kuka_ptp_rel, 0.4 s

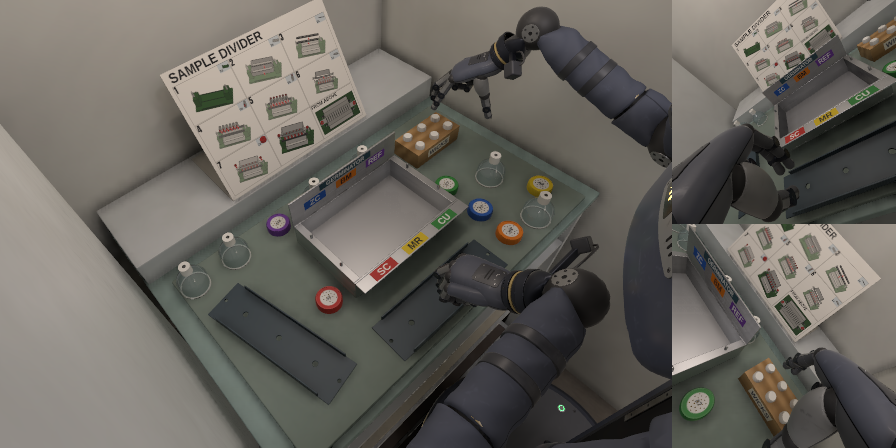R joints -14 27 35 110 44 -75 -20, 397 -481 187, 0 0 -100, 100 0 0, 96, tips 15 -12 123, 24 105 124, 6 106 125, -10 40 67, -21 39 60. L joints 39 16 -108 123 -16 -98 91, 287 -45 160, 19 -5 -98, -94 28 -19, 19, tips 15 -30 124, 23 -64 126, 6 -65 125, -10 -40 66, -22 -39 59. Torso joints 877. Base. Camera 294 348 836, 29 -53 -80, -91 -40 -6

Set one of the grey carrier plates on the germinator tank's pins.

R: PTP_REL {A1 0.07, A2 0.14, A3 0.19, A4 0.34, A5 0.11, A6 -0.45, A7 0.21}
L: PTP_REL {A1 0.23, A2 -0.06, A3 0.06, A4 0.48, A5 0.23, A6 -0.46, A7 -0.11}
L: GRIP(20.3)
SET_torso({t1 -36.0})
